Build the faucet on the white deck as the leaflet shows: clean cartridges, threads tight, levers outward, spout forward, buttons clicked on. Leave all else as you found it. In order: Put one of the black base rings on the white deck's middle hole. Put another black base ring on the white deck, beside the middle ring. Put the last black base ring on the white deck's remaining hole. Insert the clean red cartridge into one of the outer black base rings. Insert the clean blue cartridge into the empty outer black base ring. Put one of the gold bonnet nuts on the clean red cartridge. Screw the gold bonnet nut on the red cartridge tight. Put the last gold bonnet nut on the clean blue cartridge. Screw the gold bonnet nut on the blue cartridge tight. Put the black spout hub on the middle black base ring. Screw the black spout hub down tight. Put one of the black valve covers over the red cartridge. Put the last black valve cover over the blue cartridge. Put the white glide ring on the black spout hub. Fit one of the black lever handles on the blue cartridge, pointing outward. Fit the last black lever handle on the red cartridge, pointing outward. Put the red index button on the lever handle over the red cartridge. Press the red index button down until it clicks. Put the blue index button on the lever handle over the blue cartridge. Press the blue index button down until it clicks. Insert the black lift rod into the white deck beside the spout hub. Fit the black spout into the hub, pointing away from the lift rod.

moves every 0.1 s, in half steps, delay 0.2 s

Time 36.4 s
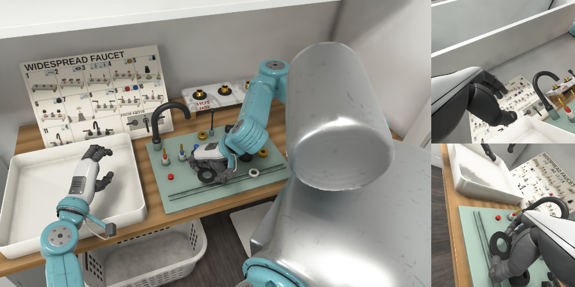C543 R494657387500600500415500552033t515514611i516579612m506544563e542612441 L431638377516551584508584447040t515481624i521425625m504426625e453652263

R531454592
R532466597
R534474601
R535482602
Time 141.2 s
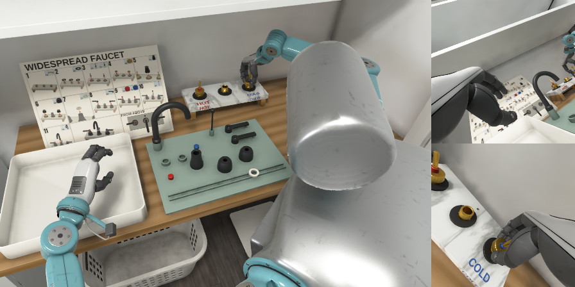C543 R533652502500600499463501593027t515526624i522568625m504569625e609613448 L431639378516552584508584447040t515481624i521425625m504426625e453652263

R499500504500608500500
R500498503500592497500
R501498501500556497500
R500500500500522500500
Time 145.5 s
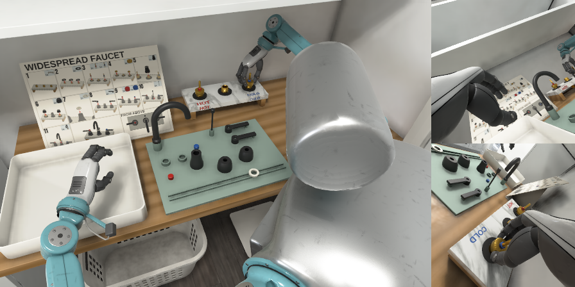C543 R534652503500600500409500460028t515526624i521568625m504568626e584613453 L431639378516551584508584447040t515481624i521425625m504426625e453652263

R499502499499596501500t502522493i499488496m500491497
R497502500500598503500i499487496
R497500500501598501500m501491497
R497500500500596500500
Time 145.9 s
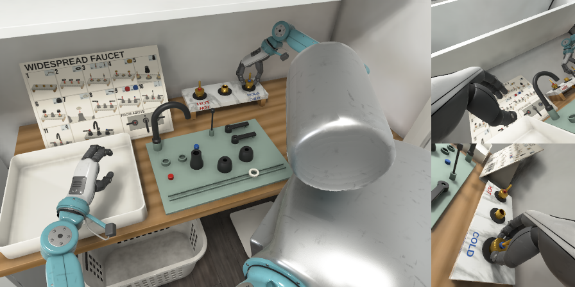C543 R534652502501600500401501514027t515526624i521568625m503568626e604614450 L431639377516551584508584447040t515481624i521425625m504426625e453652263

R497502500499596501500
R497502503500602503500
R497502503501610501500e454506516
R497502503500616500500
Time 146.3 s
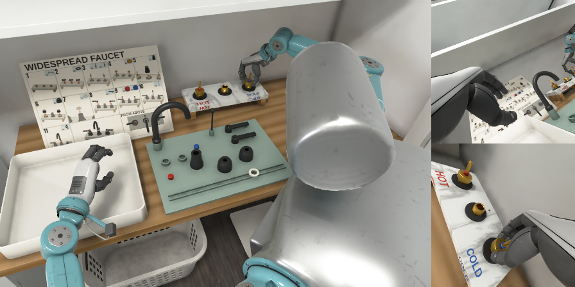C543 R533652502501600500433501575027t515526624i521568625m504568626e611612447 L431639378516551584508584447040t515481624i521425625m504426625e453652263

R499500504500618500500
R499500504500612500500
R499500504500600500500
R499500501499568499500
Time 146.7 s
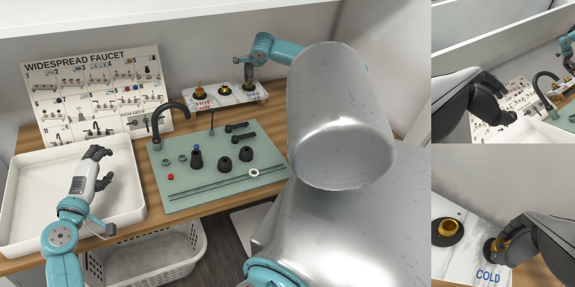C543 R533652503500600500508500600027t515526624i521568625m504568626e599615451 L431639377516551584508584447040t515481624i521425625m504426625e453652263

R500500500499532499500
hold
Rt504522494i499488497
Rt503515497i499493499m500494498
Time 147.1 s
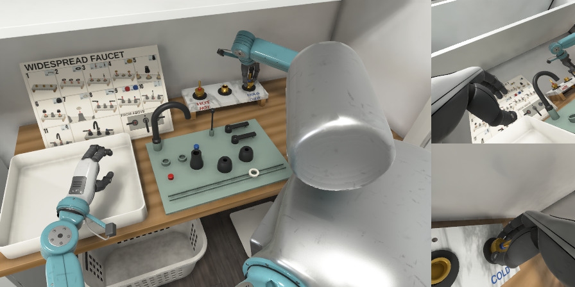C543 R533652503500600500555500583027t514526624i521567625m504568626e585617452 L431639378516552584508584447040t515481624i521425625m504426625e453652263

R500500500500498500500t501507498i500497499m500497499
R499500501500496500500t499500500i500500499m501500500
R497502500500488500500t499499500i500500499m500501500
R499502499500474500500t500499500i500501500m500502500
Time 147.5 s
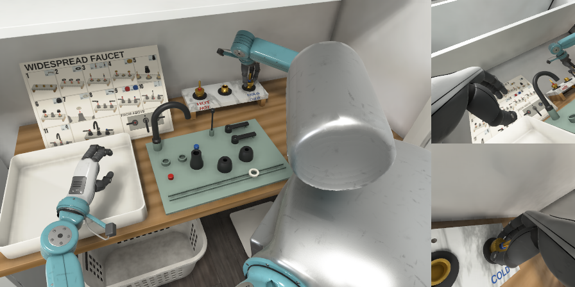C543 R533652503500600500555500583028t515525624i521568625m504568626e585617452 L431638378516551584508584447040t515481624i521425625m504426625e453652263

R499502499500444500500t500498500i500502501m500502500
R500500497500410500500t500496500i500504501m500503500e584480491
R503500497500388500500t500496500i500505500m500505500
R504500496499382501500i500503500m500503500
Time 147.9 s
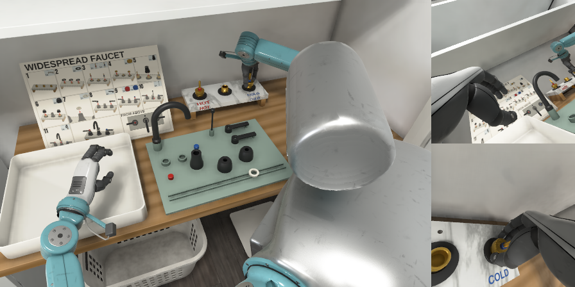C543 R532653503500600500536500593032t514523624i521570625m504571626e591617452 L431639378516551584508584447040t515481624i521425625m504426625e453652263

R503500497499386501500m500501499
R501498499499394501500t501499500
R503498500499398501500
R503500500499400501500
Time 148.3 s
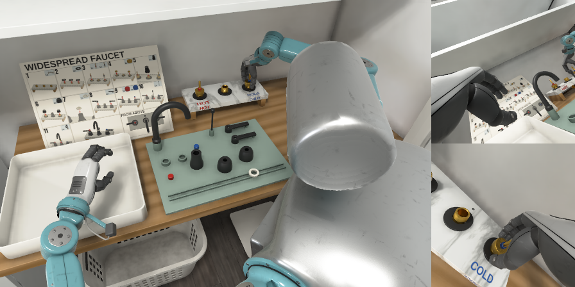C543 R533653502501600500457501590040t514519624i521574625m504575626e609613448 L431638378516551584508584447040t515481624i521425625m504426625e453652263

R503498503501402501500
R501500501501400501500
R503500500500398500500
R501500501500406500500
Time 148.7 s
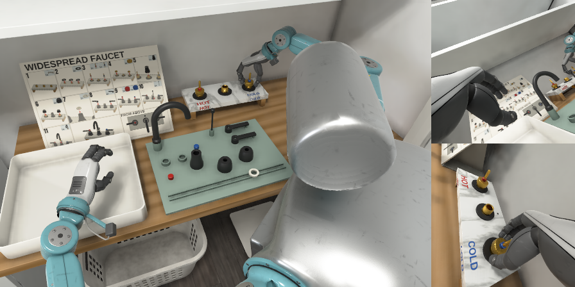C543 R534653502501600500408501539040t515519624i521574625m504574625e609613448 L431639378516551584508584447040t515481624i521425625m504426625e453652263

R501500501500418500500
R501500499501432499500
R500500497501458499500
hold
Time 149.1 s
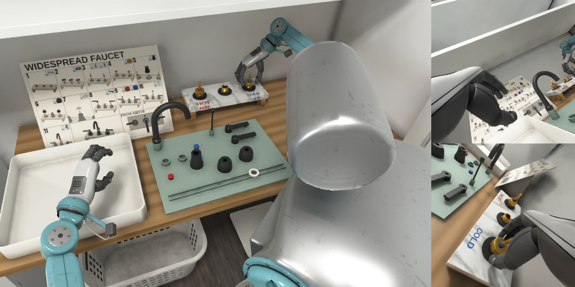C543 R534653503499600500404499473040t515519624i521574625m504574625e590615452 L431639378516552584508584447040t515481624i521425625m504426625e453652263

R503500500500496497500
hold
hold
Rt500503500i500497500m500498500
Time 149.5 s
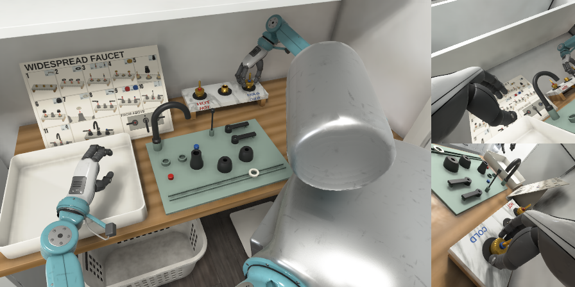C543 R534653502500600500410500455040t515519624i521574625m504574625e581613453 L431638378516552584508584447040t515481624i521425625m504426625e453652263

Rt500505500i500495500m500495500
Rt500505500i500495500
Rt500505500i500495500m500495500
Rt500504500i500495500m500495500
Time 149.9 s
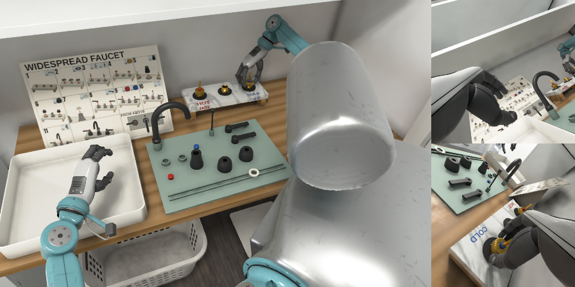C543 R534652502500600500411500455038t515520624i521573625m504573625e581612453 L431639378516551584508584447040t515481624i521425625m504426625e453652263

Rt500503499i500497499m500499499
Rt501512497i500493498m500497499
Rt501520494i499488496m501495498
R500500500500504500500t501521494i499486496m501493498
R499500501500522500500t501521494i499485496m501492498
R499500501500544500500e576512496
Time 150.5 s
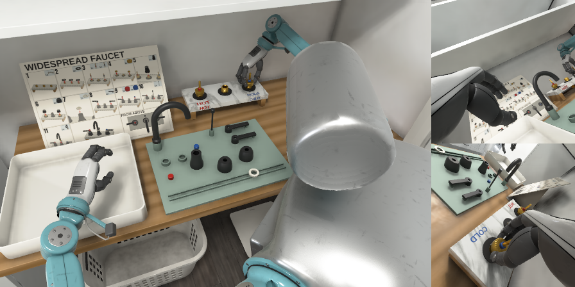C543 R534653502500600500411500455028t516526624i521568625m504569625e581613453 L431639378516551584508584447040t515481624i521425625m504426625e453652263

R499500501500570500500
R499500501501590501500i499486496
R497500500501598501500
R497500500501598501500
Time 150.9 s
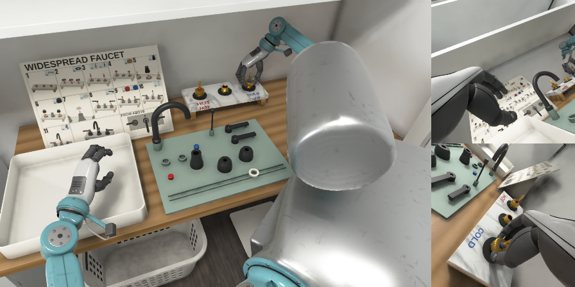C543 R534653502501600500401501483027t516526624i521567625m505569625e595615452 L431638377516551584508584447040t515481624i521425625m504426625e453652263

R499500501500598503500
R499500501500596503500
R497500503499596501500
R497500503500604500500
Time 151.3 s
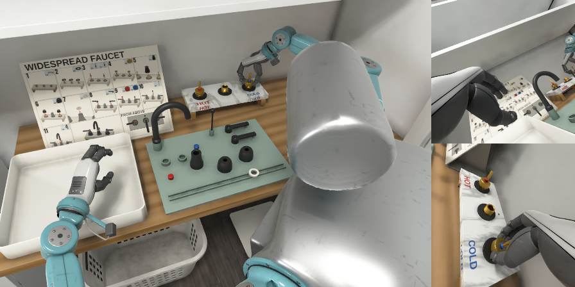C543 R533653502501600500414500551027t515526624i521567625m505568625e611612448 L431639377516551584508584447040t515481624i521425625m504426625e453652263

R497500503500612500500e450510518
R499500504500616500500
R499500504500616500500
R500500503500608500500
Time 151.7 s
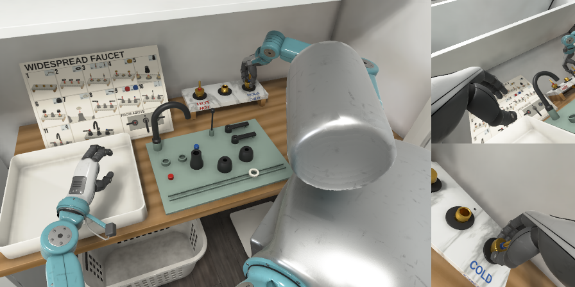C543 R533653503500600500471500596027t515526624i521567625m505569625e606613449 L431639378516551584508584447040t515481624i521425625m504426625e453652263

R500500503500596500500
R500500500500562500500
R500500500
Rt504521494m500492497
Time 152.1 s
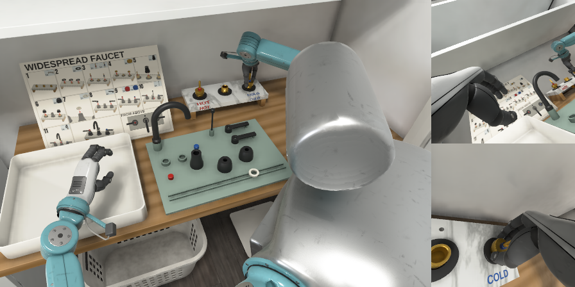C543 R533653503500600500546500589027t515526624i521567625m505569625e588617452 L431639378516552584508584447040t515481624i521425625m504426625e453652263

hold
Rt503517495i499490497m500494497
Rt500507498i500496499m500498499
R500500500500496500500t499500500i500501500m500501500
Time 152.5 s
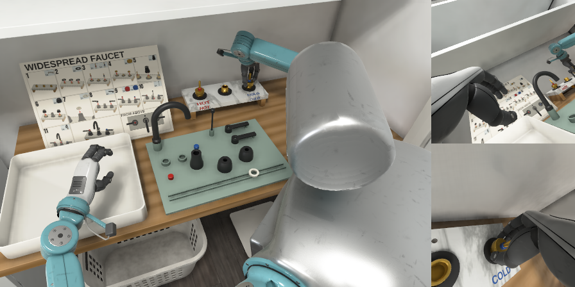C543 R533653503500600500555500583027t515526624i521567625m504568625e585617452 L431639378516552584508584447040t515481624i521425625m504426625e453652263

R500500500500484500500t499499500i500501500m500501501
R499500499500470500500t500498500i500501500m500502501
R499500499500436500500t500498500i500502500m501502500e562486495
R500500497499404499500t500495500i500505500m501505500
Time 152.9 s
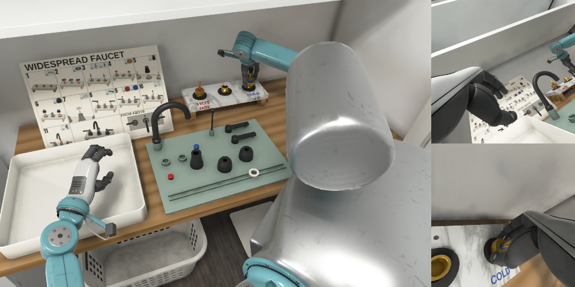C543 R533653503500600500549500587031t515524624i521569625m504570626e586617452 L431639378516551584508584447040t515481624i521425625m504426625e453652263

R503500497500386500500t500496500
R501500496499382501500m499502500
R503500497499388501500
R503498497499394501500
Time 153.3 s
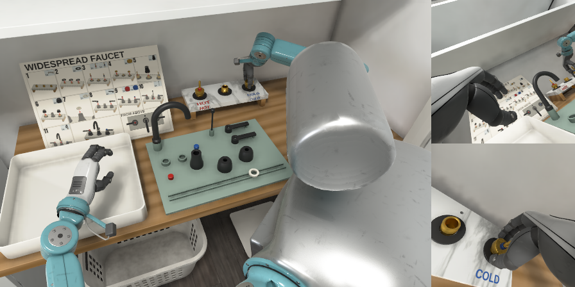C543 R533653503501600500482500598040t515520624i521574625m505575626e602614450 L431638378516551584508584447040t515481624i521425625m504426625e453652263

R503498500500398503500
R501498501500402503500
R503500503500406500500
R503500500500402500500
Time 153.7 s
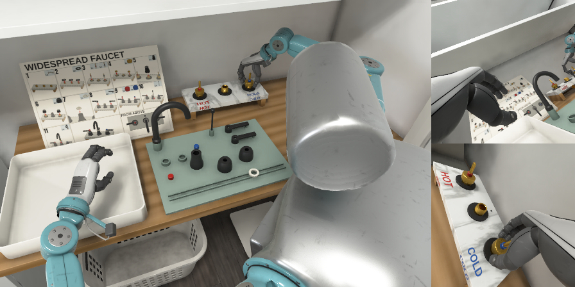C543 R533653502500600500419500559040t515519624i521574625m504575626e611612447 L431639377516551584508584447040t515481624i521425625m504426625e453652263

R503500500500400500500e422508523
R501500501501408501500
R500498503501420501500
R500500500500434500500
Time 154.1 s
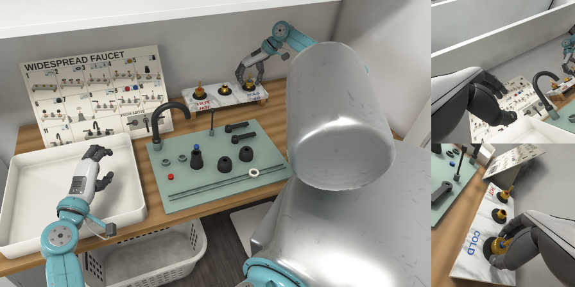C543 R534653503500600500400500493040t515519624i521574625m504575626e601614450 L431639378516552584508584447040t515481624i521425625m504426625e453652263

R500500497500460497500
hold
hold
hold
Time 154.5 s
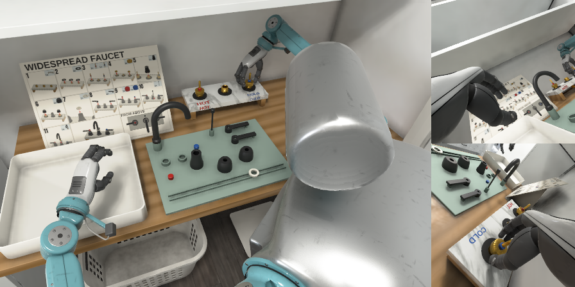C543 R534652502499600500410499455040t515519624i521574625m504575626e582612453 L431639378516552584508584447040t515481624i521425625m504426625e453652263

hold
R501500501500500500500t501501500i500499500m500499500
Rt501505500i500495500m500494500
Rt500505500
Rt500504500i500495500m500494500
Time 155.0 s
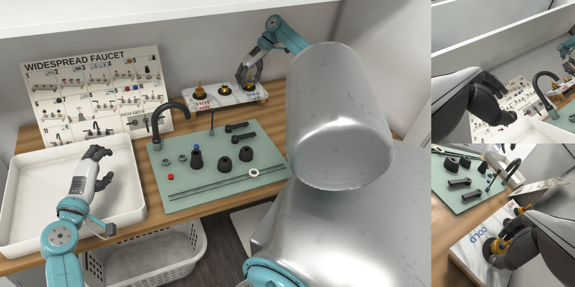C543 R534653502500600500410500456040t515519624i521574625m504575626e581612453 L431639378516551584508584447040t515481624i521425625m504426625e453652263

Rt500504500i500495500m500499500
Rt500499500i500499500m500499499
Rt501508498i499494498m500496498
R500502500t501516496i499490497m501493498
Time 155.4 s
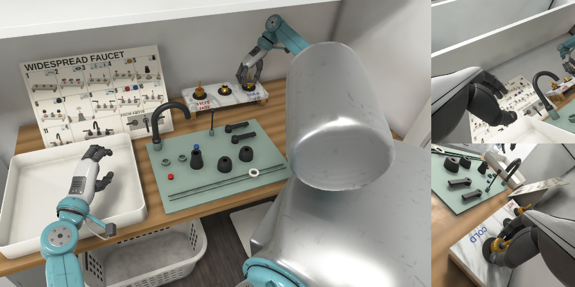C543 R534652502500600500410500455031t515524624i521569626m504570626e581612453 L431639378516551584508584447040t515481624i521425625m504426625e453652263

Rt501515496m501494498
R501500501500514500500
R500500500500534500500t501514497
R500500500501560499500i500490498
R499500501500582500500t501516496i500489497m500493498
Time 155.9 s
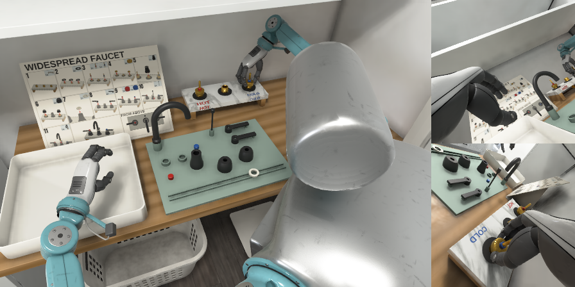C543 R534653503500600500409500459028t515525624i521568625m504568625e583613453 L431639378516551584508584447040t515481624i521425625m504426625e453652263

R497500500501596501500t502519495i499487497m500492498
R497500500501598501500t502520494i499486496
R497500500500598503500
R497500500500598503500t502521494
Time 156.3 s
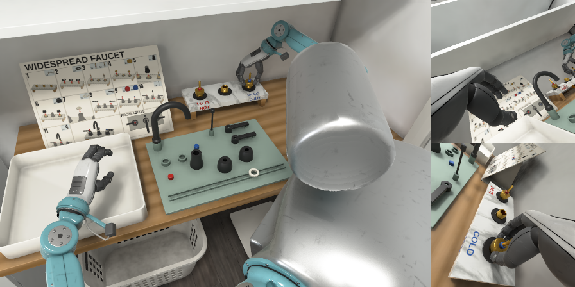C543 R534653502501600500401501511027t515525624i522567625m504568625e603615450 L431638377516551584508584447040t515481624i521425625m504426625e453652263

R497500500501596501500
R497500500500600500500e486500505
R497500503499608501500
R497500503500614500500
